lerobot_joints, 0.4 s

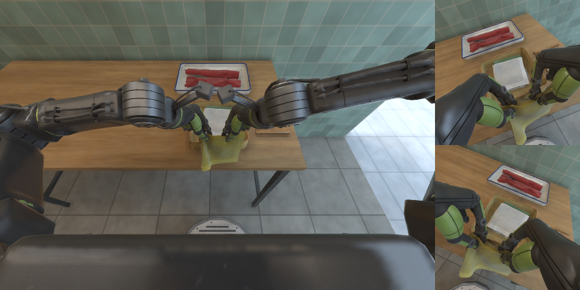R joints 110 38 -110 134 61 -61 113, 373 -31 162, -14 36 -92, 99 2 -14, 2, tips 12 37 124, 25 51 126, 6 58 124, -10 43 56, -22 41 51. L joints 75 40 -73 135 57 -85 101, 372 35 165, -15 -39 -91, -99 -2 17, 3, tips 16 -37 124, 26 -52 126, 6 -59 123, -10 -43 56, -22 -42 51. Torso joints 410. Base. Head 0 57. Camera 92 0 545, 54 0 -84, 0 -100 0
{"right_j1.pos": 109.6, "right_j2.pos": 38.4, "right_j3.pos": -109.7, "right_j4.pos": 134.4, "right_j5.pos": 61.5, "right_j6.pos": -60.5, "right_j7.pos": 113.5, "right_grip.pos": 2, "right_thumb_x.pos": 12.4, "right_thumb_y.pos": 37.0, "right_thumb_z.pos": 124.3, "right_index_x.pos": 25.2, "right_index_y.pos": 51.1, "right_index_z.pos": 126.0, "right_middle_x.pos": 5.8, "right_middle_y.pos": 57.6, "right_middle_z.pos": 123.8, "right_ring_x.pos": -10.0, "right_ring_y.pos": 43.3, "right_ring_z.pos": 55.7, "right_little_x.pos": -21.7, "right_little_y.pos": 41.5, "right_little_z.pos": 50.6, "left_j1.pos": 75.3, "left_j2.pos": 40.3, "left_j3.pos": -73.1, "left_j4.pos": 135.0, "left_j5.pos": 57.5, "left_j6.pos": -84.9, "left_j7.pos": 101.2, "left_grip.pos": 4, "left_thumb_x.pos": 15.6, "left_thumb_y.pos": -37.2, "left_thumb_z.pos": 124.1, "left_index_x.pos": 25.7, "left_index_y.pos": -52.0, "left_index_z.pos": 126.0, "left_middle_x.pos": 5.7, "left_middle_y.pos": -59.3, "left_middle_z.pos": 122.8, "left_ring_x.pos": -10.0, "left_ring_y.pos": -43.2, "left_ring_z.pos": 55.9, "left_little_x.pos": -21.9, "left_little_y.pos": -42.1, "left_little_z.pos": 50.9, "t1.pos": 409.8, "forward.pos": 0.0, "left.pos": 0.0, "turn_left.pos": 0.0, "pan.pos": -0.1, "tilt.pos": 57.2}

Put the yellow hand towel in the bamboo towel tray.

{"right_j1.pos": 107.2, "right_j2.pos": 37.6, "right_j3.pos": -112.2, "right_j4.pos": 131.9, "right_j5.pos": 58.2, "right_j6.pos": -58.2, "right_j7.pos": 113.3, "right_grip.pos": 0, "right_thumb_x.pos": 17.2, "right_thumb_y.pos": 58.2, "right_thumb_z.pos": 115.9, "right_index_x.pos": 20.4, "right_index_y.pos": 38.1, "right_index_z.pos": 121.0, "right_middle_x.pos": 6.0, "right_middle_y.pos": 51.3, "right_middle_z.pos": 121.2, "right_ring_x.pos": -10.2, "right_ring_y.pos": 43.6, "right_ring_z.pos": 55.6, "right_little_x.pos": -21.3, "right_little_y.pos": 41.5, "right_little_z.pos": 50.6, "left_j1.pos": 72.6, "left_j2.pos": 40.7, "left_j3.pos": -74.9, "left_j4.pos": 132.7, "left_j5.pos": 54.2, "left_j6.pos": -82.1, "left_j7.pos": 99.2, "left_grip.pos": 0, "left_thumb_x.pos": 17.3, "left_thumb_y.pos": -56.7, "left_thumb_z.pos": 116.3, "left_index_x.pos": 20.4, "left_index_y.pos": -41.1, "left_index_z.pos": 121.2, "left_middle_x.pos": 5.6, "left_middle_y.pos": -56.3, "left_middle_z.pos": 121.6, "left_ring_x.pos": -9.9, "left_ring_y.pos": -42.8, "left_ring_z.pos": 55.9, "left_little_x.pos": -21.4, "left_little_y.pos": -41.3, "left_little_z.pos": 51.1, "t1.pos": 410.0, "forward.pos": 0.0, "left.pos": 0.2, "turn_left.pos": 0.0, "pan.pos": -0.1, "tilt.pos": 57.2}
